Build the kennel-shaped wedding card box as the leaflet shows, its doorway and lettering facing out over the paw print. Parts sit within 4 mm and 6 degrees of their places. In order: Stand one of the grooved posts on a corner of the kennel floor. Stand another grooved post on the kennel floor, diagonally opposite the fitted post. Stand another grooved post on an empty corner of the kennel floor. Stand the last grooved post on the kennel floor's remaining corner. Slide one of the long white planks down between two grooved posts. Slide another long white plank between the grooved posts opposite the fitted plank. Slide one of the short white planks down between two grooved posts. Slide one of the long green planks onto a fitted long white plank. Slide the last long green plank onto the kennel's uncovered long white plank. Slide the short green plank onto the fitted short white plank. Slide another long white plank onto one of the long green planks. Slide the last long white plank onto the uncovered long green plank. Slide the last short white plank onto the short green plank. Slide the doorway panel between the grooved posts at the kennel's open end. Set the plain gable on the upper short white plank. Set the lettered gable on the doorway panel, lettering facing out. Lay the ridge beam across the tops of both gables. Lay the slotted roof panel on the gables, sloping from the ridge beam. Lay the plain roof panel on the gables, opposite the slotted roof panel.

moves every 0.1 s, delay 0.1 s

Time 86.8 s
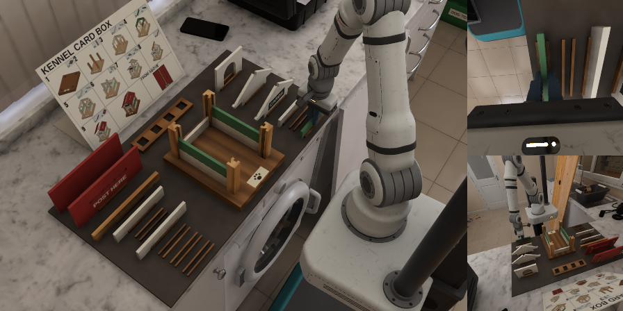C554 R563796497500600500420500560008e575654457

R478455495502500503500
R468456493502500504500
R461461492502500504500
R456467492503500505500
R452471491504500506500
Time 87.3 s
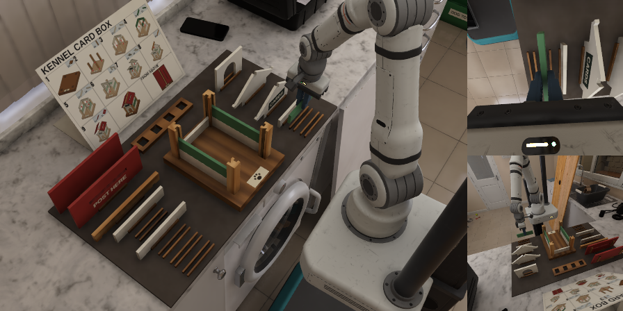C554 R550774494496600503420494560008e577644437

R450474490504500506500
R449477490504500506500
R447480490504500506500
R446482490504500506500
R446484489504500507500
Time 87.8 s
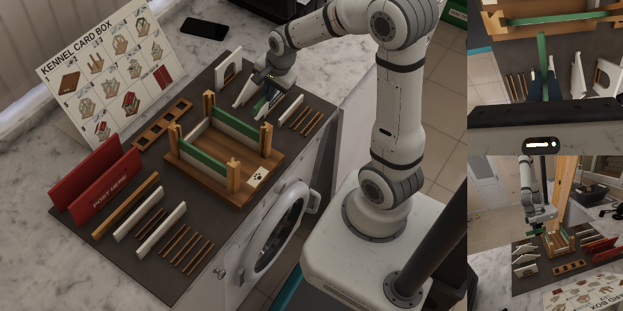C554 R523760488486598511422482559008e575641426

R445487489504500507500
R445489490504500507500
R444490490504500507500
R445493489505500506500
R447496489505500506500
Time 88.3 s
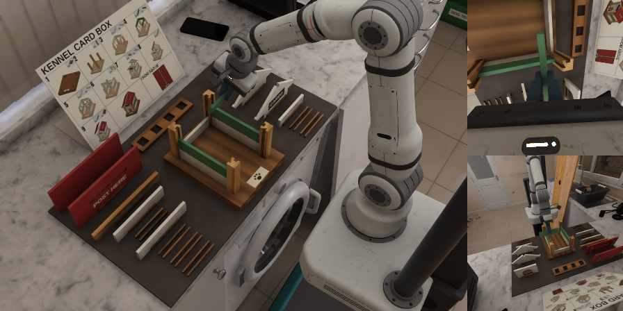C554 R493753482475595519425468557008e567642424

R457501492503500505500
R470506495502500504500
R485506498
hold
hold
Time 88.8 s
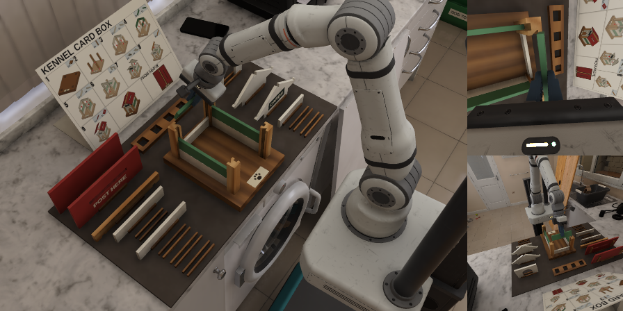C554 R473753478468592524427460556008e558645425

hold
hold
hold
R500509500
R500517500
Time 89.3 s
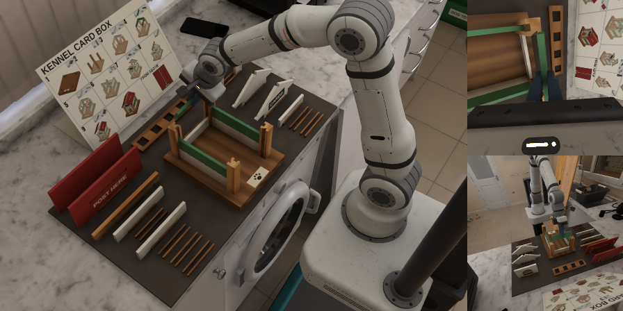C554 R473754478468591524427460556008e558645425

R500514500
R501505500
R502501499500500499500
R502502499498500497500
R500503500494500493500
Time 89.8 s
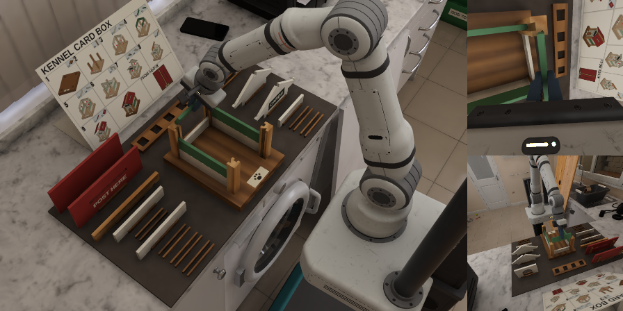C554 R474759478469592524427461556008e555647426

R499502501491500488500
R498502502489500485500
R497504502489500485500
R498507501489500487500
R498511501491500489500
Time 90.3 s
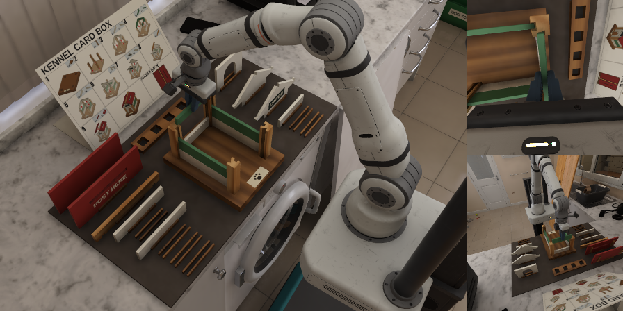C554 R473761479492599507421489560008e547652432

R499520501495500493500
R500529500
R500533500
R500533500
R500529500
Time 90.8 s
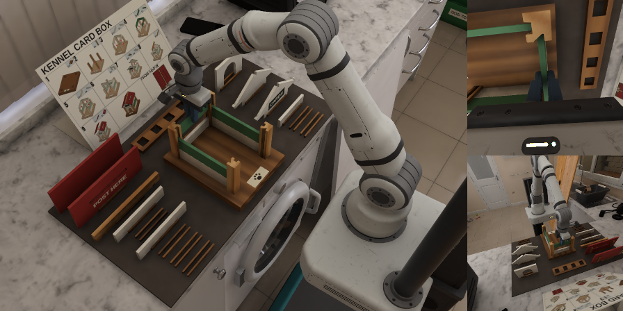C554 R473775479500600500421500561008e538660438

R500522500
R500512500
hold
hold
hold
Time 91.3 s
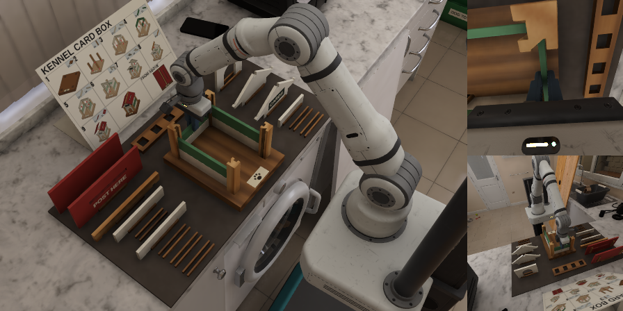C554 R473783479500600500421500561008e534664441

R500500500500500500516
hold
hold
hold
R501498500
R500488499
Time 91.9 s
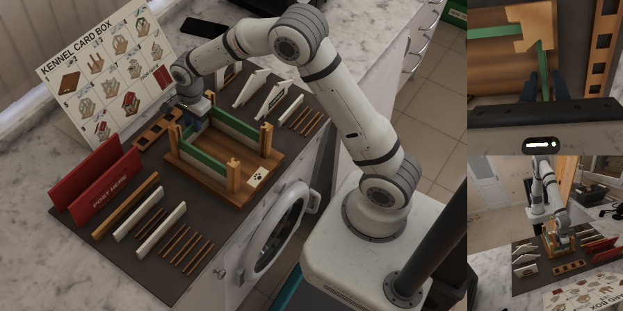C554 R473783479500600500421500561024e534664441

R500476497
R499464491
R497456484
R494458474
R493466465
